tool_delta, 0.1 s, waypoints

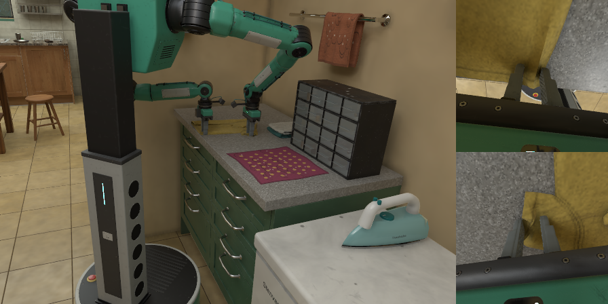R 136 560 1642, 0 100 0, -34 0 94, 24. L -88 560 1631, 0 100 1, 34 1 -94, 24. Base. Camera 1485, 2 38 93, 100 -5 0

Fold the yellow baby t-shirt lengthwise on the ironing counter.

R500504502502500500490 L499494503499499500490 B500500500
